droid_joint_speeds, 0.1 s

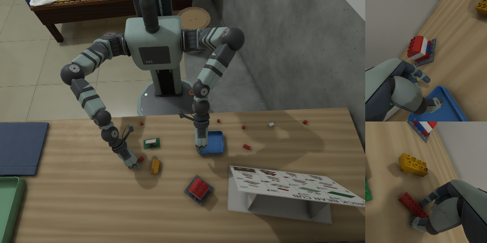R joints 116 25 53 79 31 -11 -60, 635 -99 13, 4 3 -100, 82 57 5, 16, tips 13 19 105, 13 59 105, 5 37 63, -9 34 56. L joints 140 27 36 104 40 2 -19, 579 195 63, 6 0 -100, -100 -1 -6, 21, tips 12 -16 104, 13 -63 105, 6 -36 62, -8 -34 55. Torso joints 534. Base. Camera 911 158 1037, -42 -3 -91, 2 100 -4

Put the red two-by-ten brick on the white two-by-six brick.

[0.03, 0.03, 0.01, 0.08, 0.04, 0.08, 0.08, 0.80, -0.001, 0.011, 0.000, 0.000, 0.000, 0.000, 0.000, 0.000, 0.000, 0.000, 0.000, 0.000, 0.00, 0.00, 0.00, 0.00, 0.00, 0.00, 0.00, 0.74, 0.000, 0.000, 0.000, 0.000, 0.000, 0.000, 0.000, 0.000, 0.000, 0.000, 0.000, 0.000, 0.000, 0.000, 0.000, 0.00]
